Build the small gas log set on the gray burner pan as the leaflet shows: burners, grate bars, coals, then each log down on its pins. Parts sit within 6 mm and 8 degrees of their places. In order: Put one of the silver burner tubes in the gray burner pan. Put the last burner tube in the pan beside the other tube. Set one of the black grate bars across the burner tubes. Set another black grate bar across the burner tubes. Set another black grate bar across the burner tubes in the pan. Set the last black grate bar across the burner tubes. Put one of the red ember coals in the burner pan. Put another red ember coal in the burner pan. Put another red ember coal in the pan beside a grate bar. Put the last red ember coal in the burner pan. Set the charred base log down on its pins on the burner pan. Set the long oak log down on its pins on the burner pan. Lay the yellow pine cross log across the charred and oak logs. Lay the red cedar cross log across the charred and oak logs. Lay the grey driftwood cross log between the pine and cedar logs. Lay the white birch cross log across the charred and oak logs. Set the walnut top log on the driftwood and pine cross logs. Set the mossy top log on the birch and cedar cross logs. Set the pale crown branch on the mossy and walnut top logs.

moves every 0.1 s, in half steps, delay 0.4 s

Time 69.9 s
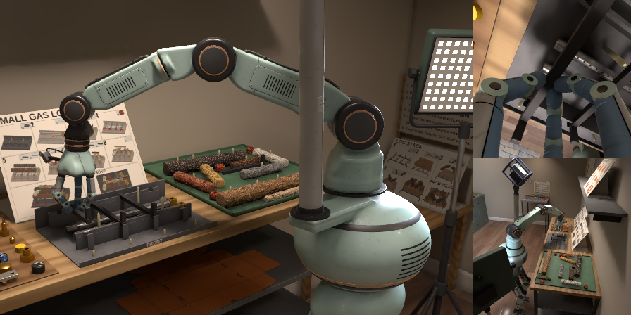C517 R403637579493600494576509564008t500484646i507507643m493507643e488544587

R508504497496502502500
R507504498496502502500
R503506500
R499514501
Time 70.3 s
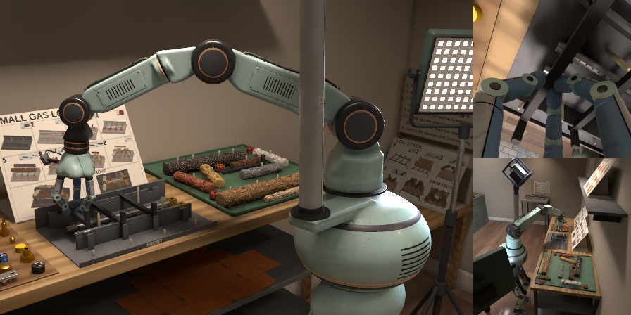C517 R402637579493600494576509564008t500484646i507507643m493507643e488545587

R496522504
R497520506
R500516503
R500514500
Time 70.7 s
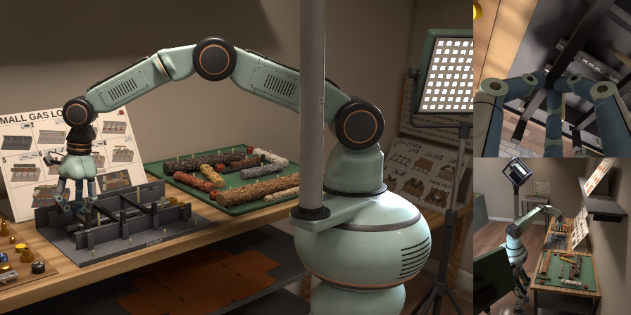C517 R403638578492599492577511563008t500484646i507507643m493507643e489543587

R500510500
R501504499
R501500499m504493496
hold
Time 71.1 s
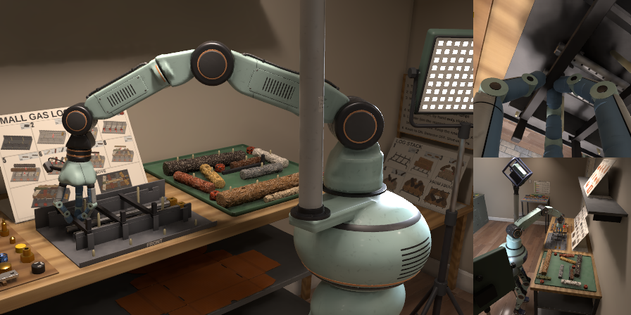C517 R403643579492599492577511563008t500483646i507507643m493507643e487546587

Rm504494496
R500502500
Rt500506497i500497499m500497499
R500500500t500498499i508502502m492502502
